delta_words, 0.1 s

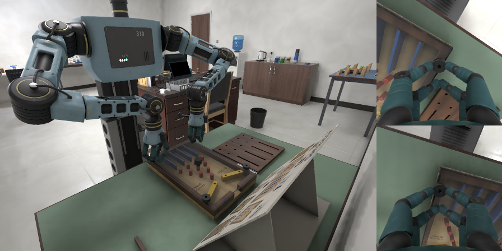R -130 413 606, 0 100 0, 54 0 84, 19, tips 19 -16 130, 19 18 131, -19 5 126, -19 -5 126. L 32 415 759, 0 100 0, 33 0 94, 18, tips 19 17 130, 19 -18 131, -19 -4 126, -19 6 126. Base. Camera 1256, -1 41 91, 100 2 0

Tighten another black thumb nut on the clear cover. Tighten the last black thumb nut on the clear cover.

R left 4 up 1 near 4 cw 17 close 15t500523489i500464480m500480488r500519487 L left 2 up 2 near 6 cw 17 close 15t500477489i500535480m500520488r500479487 B500500500
